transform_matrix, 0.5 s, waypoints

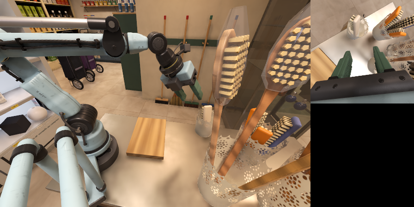R 346 -141 259, 54 -23 -81, 31 -84 45, 52. Camera 48 -367 482, 44 68 -59, 84 -55 0
matrix: 0.779 0.311 0.544 0.346 0.497 -0.836 -0.232 -0.141 0.383 0.451 -0.806 0.259; gripper: 0.052

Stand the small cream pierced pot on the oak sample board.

matrix: 0.534 0.662 0.526 0.367 0.844 -0.378 -0.381 -0.140 -0.053 0.647 -0.761 0.232; gripper: 0.038
